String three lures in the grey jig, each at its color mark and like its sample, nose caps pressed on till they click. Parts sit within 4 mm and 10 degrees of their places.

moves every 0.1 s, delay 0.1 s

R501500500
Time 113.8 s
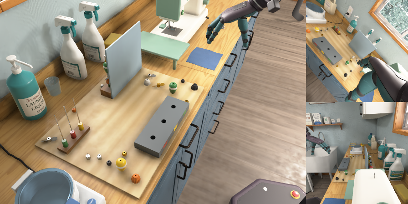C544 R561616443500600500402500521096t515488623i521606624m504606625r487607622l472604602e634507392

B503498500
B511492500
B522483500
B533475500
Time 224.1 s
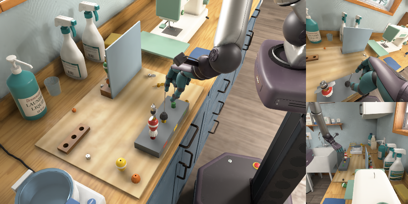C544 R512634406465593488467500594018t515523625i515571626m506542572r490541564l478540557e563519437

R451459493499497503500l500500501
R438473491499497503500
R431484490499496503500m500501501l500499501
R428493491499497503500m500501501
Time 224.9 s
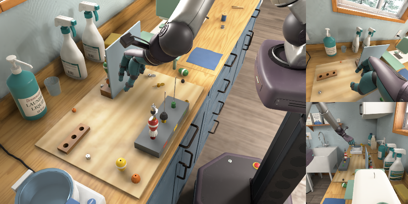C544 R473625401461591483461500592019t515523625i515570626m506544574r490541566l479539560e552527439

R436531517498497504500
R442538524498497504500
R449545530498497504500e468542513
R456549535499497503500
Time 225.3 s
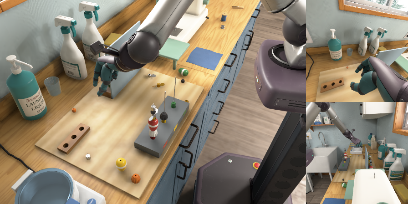C544 R454635406459589481458500591019t515523625i515570626m506544574r490541566l479539560e542539441

R462553538499497503500
R466554540499497503500
R469555539498497503500
R471553536499498503500
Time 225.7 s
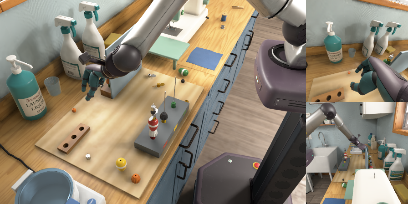C544 R442651417457588478455500589019t515523625i515570626m506544574r490541566l479539560e534551445

R474550531499498503500
R479541520
R485532512
R492520505
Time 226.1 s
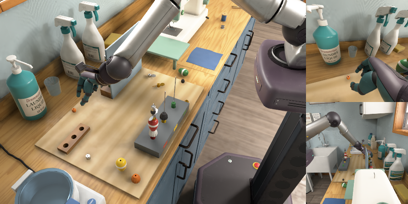C544 R434665425456587477454500589019t515523625i515570626m506544574r490541566l479539560e529563447

hold
hold
hold
hold
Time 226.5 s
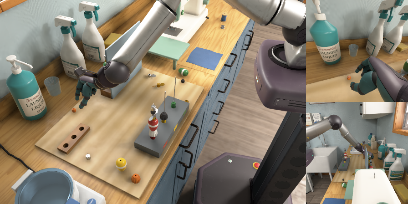C544 R433667425455587477454500589019t515523625i515570626m506544574r490541566l479539560e528565447

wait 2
R497502500t500503499i500496499
R494505498t500507499i500492498m500500498r500500498l500500498
R489511496t500502500i500497500m499500500r500499500l500499500
R487515495t500504499i500496499m500500499r500500499l500500499
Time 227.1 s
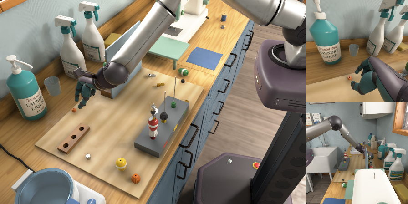C544 R431669424455587477454500589011t515528624i516565625m506544573r490540565l479539559e527567446

R488517495t500500501i500501501m500500502r500500501l500500501
R490515496t500502500i500498500m500500501r500501500
R495510498t500498501i500502501r500500501
Rt500499500
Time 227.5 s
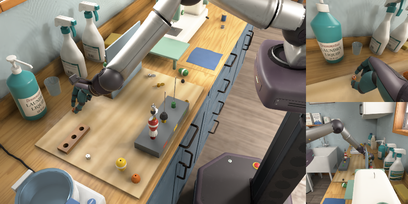C544 R428674423456587477454500589010t515528624i516565625m506543574r490541566l479539559e525573444

R500501500
Ri499500500
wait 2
Rt500505500i501494500
hold
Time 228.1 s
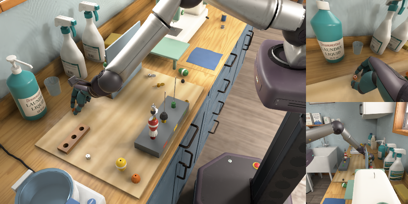C544 R427674423455587477454500589012t515528624i515566626m506543574r490540566l479539560e525574443

Ri501493500
Rt500504500i500494500
Rt500504500i500493500
Rt500502499i500496498
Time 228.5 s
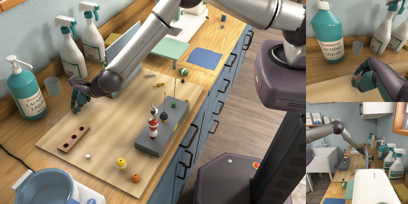C544 R427674423455586477454500589004t515532625i516559627m506543574r490540566l479539560e525574443

Rt500505498i501493497m500500498r500500498l500500498
Rm500500497r500500497l501500497
Rt501509498i501493498m500500497r500500497
R503493500t501508498m500500497r500500497l501501497
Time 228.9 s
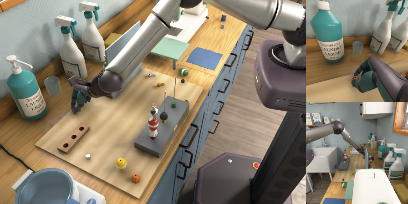C544 R427674423455587477454500589003t515532624i516557626m506544572r490540564l479539557e525574443

R508485499
R520476495500501500500m500500497r500500497l500500498
R535470491500502500500m500500497r500501498l500501498
R549468486
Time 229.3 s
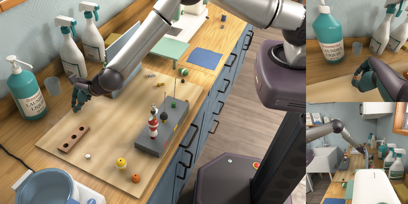C544 R430670422455586477454500589003t515533624i516557626m506544569r490540561l479540555e527568444

R560467484500503500500e519454505
R565467484500503500500
R568467486500504500500
R568465488500504500500
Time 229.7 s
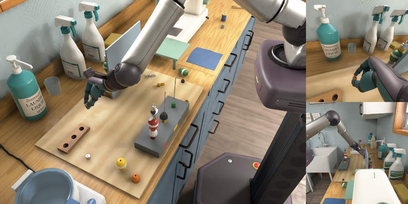C544 R447660417454586478457500590003t515533624i516557626m506544567r490541560l479541553e533553445

R569464491500504499500
R568462493500504499500
R568461494500504499500
R567460496500504500500
